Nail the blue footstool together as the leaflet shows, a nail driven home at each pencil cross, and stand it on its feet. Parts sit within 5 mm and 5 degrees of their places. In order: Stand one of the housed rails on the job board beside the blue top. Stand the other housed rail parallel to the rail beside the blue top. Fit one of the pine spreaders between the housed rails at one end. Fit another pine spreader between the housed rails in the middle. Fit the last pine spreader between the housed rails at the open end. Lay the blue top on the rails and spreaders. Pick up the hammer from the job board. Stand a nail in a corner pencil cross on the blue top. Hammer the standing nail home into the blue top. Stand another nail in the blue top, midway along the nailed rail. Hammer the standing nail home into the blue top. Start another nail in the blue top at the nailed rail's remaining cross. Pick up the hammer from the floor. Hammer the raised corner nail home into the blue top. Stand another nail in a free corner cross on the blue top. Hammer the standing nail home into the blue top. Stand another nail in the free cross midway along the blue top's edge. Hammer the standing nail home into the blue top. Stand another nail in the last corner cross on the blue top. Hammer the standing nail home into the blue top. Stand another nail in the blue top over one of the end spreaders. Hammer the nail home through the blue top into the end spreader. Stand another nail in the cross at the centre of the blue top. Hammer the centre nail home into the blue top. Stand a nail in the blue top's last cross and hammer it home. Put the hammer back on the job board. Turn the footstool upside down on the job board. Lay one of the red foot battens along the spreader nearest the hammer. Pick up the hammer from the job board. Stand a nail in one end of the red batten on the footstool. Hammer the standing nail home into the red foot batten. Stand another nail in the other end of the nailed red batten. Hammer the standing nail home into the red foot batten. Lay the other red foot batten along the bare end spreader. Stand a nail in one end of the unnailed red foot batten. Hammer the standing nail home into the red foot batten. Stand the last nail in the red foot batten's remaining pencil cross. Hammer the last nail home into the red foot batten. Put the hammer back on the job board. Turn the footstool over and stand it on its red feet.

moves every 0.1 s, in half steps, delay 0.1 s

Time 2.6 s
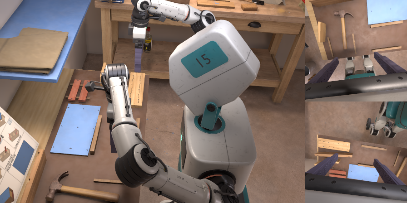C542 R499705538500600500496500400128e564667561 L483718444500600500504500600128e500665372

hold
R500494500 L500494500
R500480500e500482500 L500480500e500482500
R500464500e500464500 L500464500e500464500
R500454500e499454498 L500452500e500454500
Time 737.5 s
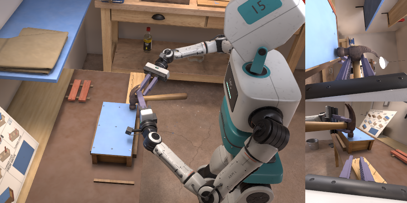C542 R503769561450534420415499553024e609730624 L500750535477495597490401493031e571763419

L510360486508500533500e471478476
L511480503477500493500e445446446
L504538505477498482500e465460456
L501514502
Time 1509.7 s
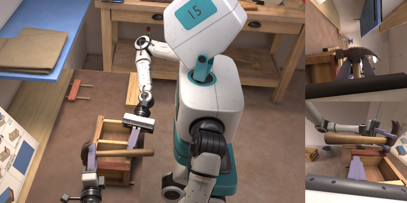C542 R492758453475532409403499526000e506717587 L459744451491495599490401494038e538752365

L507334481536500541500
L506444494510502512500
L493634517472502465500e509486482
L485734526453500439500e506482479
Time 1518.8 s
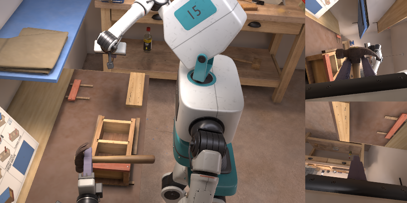C542 R467724572503572570400500505000e511656579 L460724430488500599500400500032e541740354

R437592507499500503500e448568494
R442602510e451574492
R449606510e456582493
R458604513501498502500e465578494
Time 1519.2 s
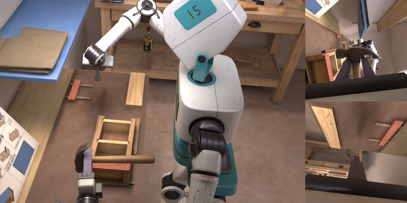C542 R454745573503572569400499506000e500672576 L460725430488500599500400500032e541740354

R469600514502498499500e473576496
R477588514e480568496
R485574511e487556498
R492556509503498501500e494542500
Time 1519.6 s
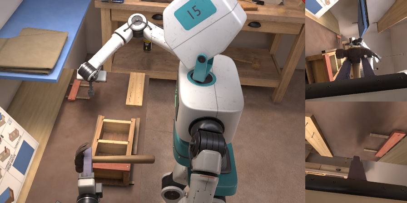C542 R447765576504571570400500505000e495687575 L460724430488500599500400500032e541740354

R498534507
R499514503
hold
R500500500
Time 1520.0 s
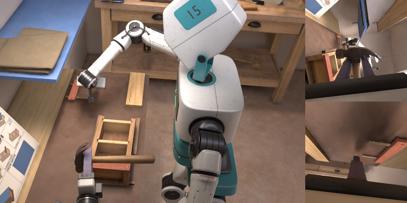C542 R447772577503570571400500505000e494690575 L460724430488500599500400499032e541740354

hold
R501500502500500500540
R501500502500500500540
R501500502498502501540
R500498500498502501540
R500498500500500500540
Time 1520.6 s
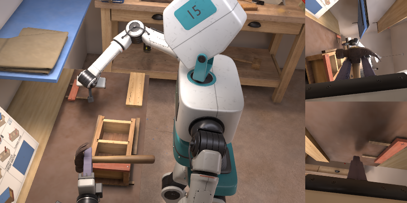C542 R447772578504571570400500505021e495690575 L460724430488500599500400499032e541740354

R502500499500500500537
hold
hold
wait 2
R480500502
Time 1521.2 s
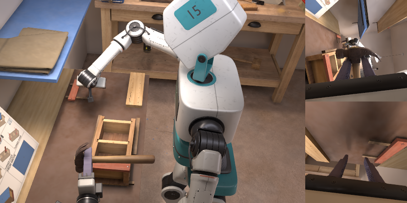C542 R447772577504571570400500505058e495690575 L460724430488499599500400499032e541740354

R459500503
R438502503
R423504503
R418502505
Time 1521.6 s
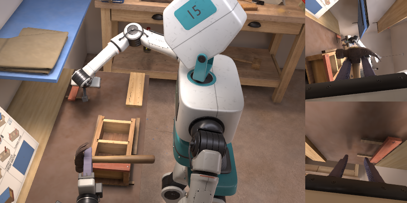C542 R437772578504571570400500506058e490694567 L460724430488500599500400500032e541740354

R420502505502498499500
R432508503
R446514502501498502500
R469524501
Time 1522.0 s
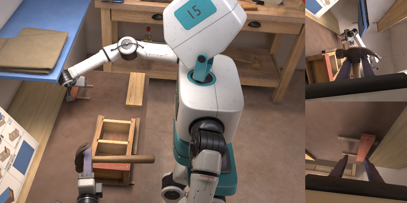C542 R421773579505571571400501506058e486704549 L460725430488500599500400500032e541740354

R487534500
R496528501
hold
hold
